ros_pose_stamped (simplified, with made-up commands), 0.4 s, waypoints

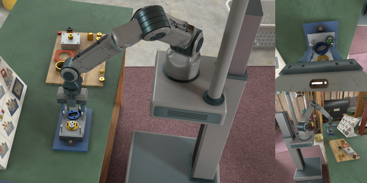R 468 276 66, 0 1 -100, -100 -9 0, 62. Base. Camera 194 1416 1286, 2 -73 -68, -99 -10 8
pose: {position: {x: 0.4681, y: 0.2765, z: 0.0663}, orientation: {x: -0.739, y: 0.674, z: 0.002, w: 0.003}}
gripper: {position: 0.0623}
base: {forward: 0.0000, left: 0.0000, turn_left: 0.000}

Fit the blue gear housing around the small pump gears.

pose: {position: {x: 0.4681, y: 0.2758, z: 0.0647}, orientation: {x: -0.739, y: 0.674, z: 0.005, w: 0.001}}
gripper: {position: 0.0593}
